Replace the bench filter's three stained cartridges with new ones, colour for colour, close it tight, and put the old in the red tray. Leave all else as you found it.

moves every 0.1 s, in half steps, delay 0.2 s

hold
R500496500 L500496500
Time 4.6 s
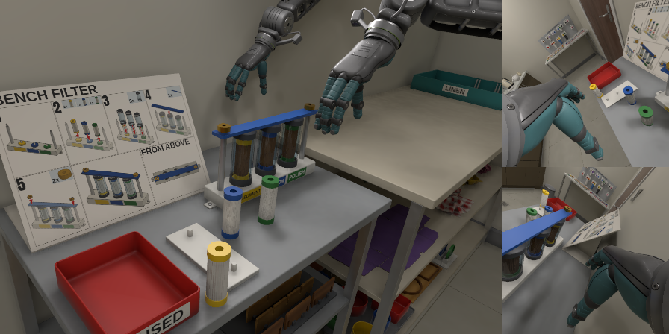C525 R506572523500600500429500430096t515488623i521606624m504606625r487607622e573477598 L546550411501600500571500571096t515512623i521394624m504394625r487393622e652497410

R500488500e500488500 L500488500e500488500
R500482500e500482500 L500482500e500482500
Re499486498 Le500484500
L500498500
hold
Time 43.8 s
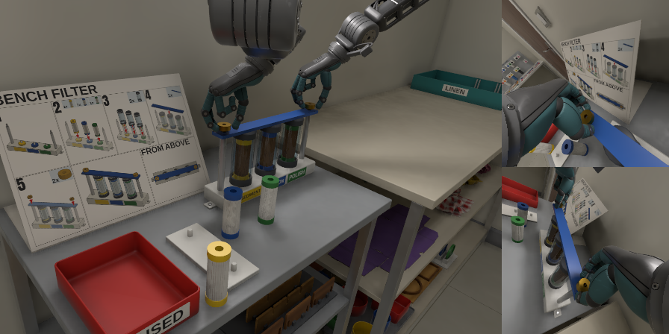C525 R546570502501600500400501498032t516522624i524569625m506570625r490543556e637464525 L492570448500600500597500525032t514477624i524430625m506429626r490457556e503504367

R500500500501594502500t500500501i500501501r500499505 L499500498500592500500r500500505
R497500503503608501500r500500504e510572384 L497500499502606499500
R499502498503616501500t500501500 L499500498502614499500r500500502
R497500499503618501500 L499500498502618499500e378436467
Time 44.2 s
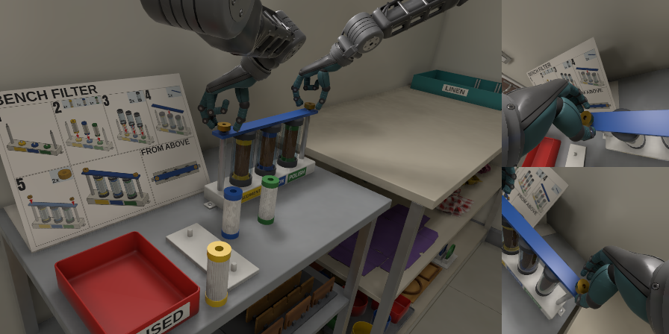C525 R546570503500600499417500555038t515520625i524573626m506573626r490540564e644474508 L492570448500600500594500466038t515480624i524426625m506426626r490460564e488500358

R500500500500620500500 L501500502502618499500
R500500500500620500500e427572371 L498500501502618499500
R499500496500612500500 L497498499502610499500
R497500499502600499500 L498498501502600499500
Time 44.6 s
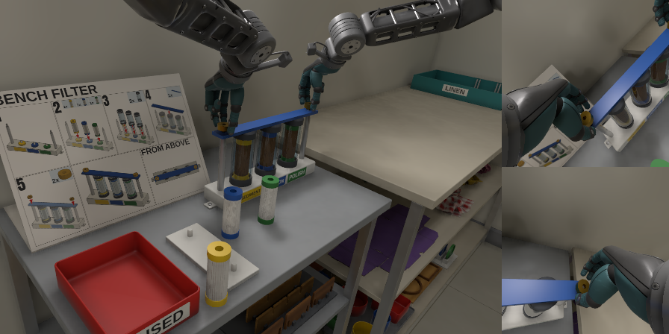C525 R547570504499600500485500599037t515521624i524573626m506573626r490540566e639489481 L492570448499600500539500408038t515480624i524426625m506426626r490460566e465488351

R497502499500592500500t500505500i500494500m500494500e411536436 L499500503499592498500t500495500i500505500m500506500
R497502499500584500500 L499500503499586498500e417442578
R496500501500574500500i500494500m500494500 L496498506500574500500t500496500i500505500m500506500e433446579
R497500497500544500500t500499500i500498500m500499500 L497500503500544500500t500496500i500505500m500505500
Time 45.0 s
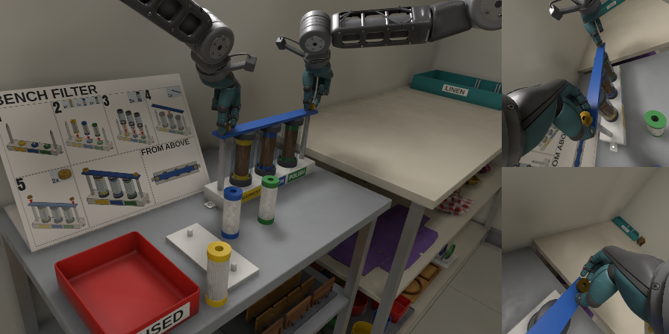C525 R548571503499600500552500585032t515523624i524570626m506570626r490540566e623499462 L492570447500600500470499405032t515477624i524429625m506429626r490460566e446476358

R499500498500516500500t501510498i499495499m500495498r500500499 L499500503500518500500t500495499i500503499m500503499
Rt502526492i498487496m499487495r500500497 L503502501t502479494i499510497m500510496r500500498
Rt504537484i498481493m499481491 L503500501499500498500t504466487i498516495m500515493r500500497
Rt502529489i498486495m499486494r500500497 Lt504467486i498516495m500516493r500500497
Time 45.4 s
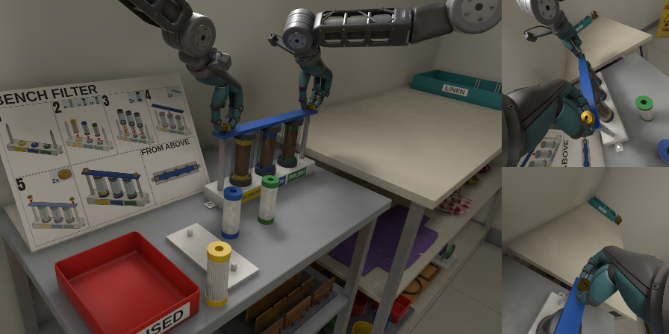C525 R547571503500600500573500568023t515527624i523565625m506566625r490540565e613502457 L492570447499600500445500416023t515473624i524434625m506435625r490460565e437469369

Rt501524492i498489496m500488495r500500497 Lt504469488r500500497
R500498500499482498500t500517495i498492498m500491497 L505500502500482500500t503473490i497513496m499513495r500500497
R500498500499454498500t500514496i499494498m500493497r500500497 L505500502500454500500t503477492i497511497m499511496r500500497e541538443
R502498499500432500500t501510498i500496499m500494498 L504500501499432498500t502483495i498507498m499507498r500499497
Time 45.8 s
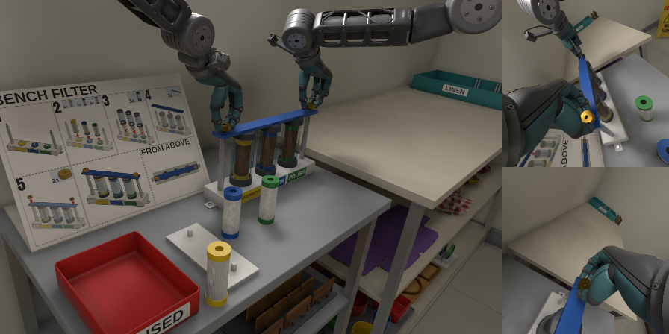C525 R547571503500600500572500569021t516529624i523563625m506565625r490540561e612502457 L491570448500600500446500416020t515471624i525436625m507436625r490460561e437468369

R502500499500424500500t500507498i500497499m500495498r500501497e577476562 L503500503501422497500t503487497i499505499m500505498r500499497
R503498501500420500500 L503500501500418500500t503490497i500503499m500504498
R501498502500410500500r500501498 L501500502501406502500t504492498i500502499m500503499r500499498e595558451
R501498502500396500500t501513497i499495499m499493498r500501499 L501500502500392500500t504493498m500503499
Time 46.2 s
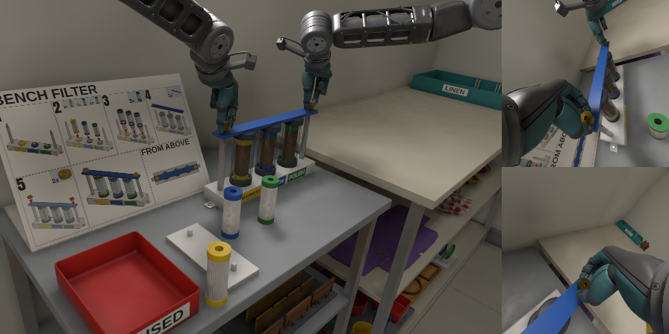C525 R547571503500600500534500594023t515527624i524564625m507566625r490541558e624499465 L492570448501600499489500401022t513473624i523436625m506436625r490459557e448477356

R501498502499386498500t501520494i499492497m499490496r500502499 L501500504500382500500t504489497i499505499m500506498r500499499
R501498502499382498500t502525492i498490497m499488496e556424633 L503500501500380500500t504481495i499508498m500509497r500499500e625568506
R499498503500382500500i498489496m500488495 L503498501501378502500t505475492i498511497m500512496
R499498504500382500500t501525492m500487495 L503498501501378502500i498512496m500512495e629558546
